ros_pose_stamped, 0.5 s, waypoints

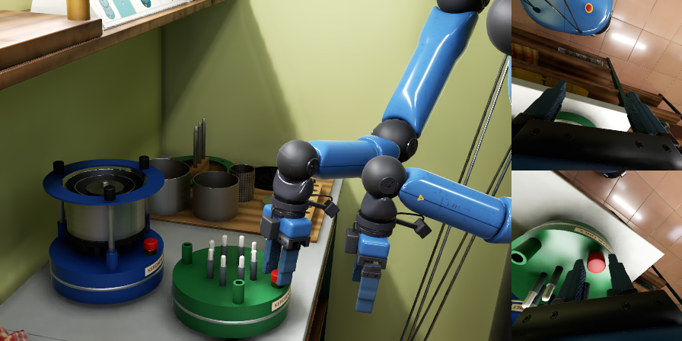R 439 203 103, 10 7 -99, -58 81 0, 38. L 282 235 100, 6 0 -100, 0 100 0, 94. Base. Camera 429 1271 719, 5 -93 -36, -100 -8 5
right_pose: {position: {x: 0.4388, y: 0.2026, z: 0.1029}, orientation: {x: -0.306, y: 0.950, z: 0.018, w: 0.057}}
right_gripper: {position: 0.0380}
left_pose: {position: {x: 0.2815, y: 0.2351, z: 0.1000}, orientation: {x: 0.002, y: 1.000, z: 0.001, w: 0.029}}
left_gripper: {position: 0.0940}
base: {forward: 0.0000, left: 0.0000, turn_left: 0.000}

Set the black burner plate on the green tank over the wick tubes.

right_pose: {position: {x: 0.4352, y: 0.1868, z: 0.1347}, orientation: {x: -0.293, y: 0.954, z: 0.020, w: 0.061}}
left_pose: {position: {x: 0.2815, y: 0.2351, z: 0.1002}, orientation: {x: 0.002, y: 1.000, z: 0.001, w: 0.029}}
base: {forward: -0.0001, left: 0.0000, turn_left: 0.000}
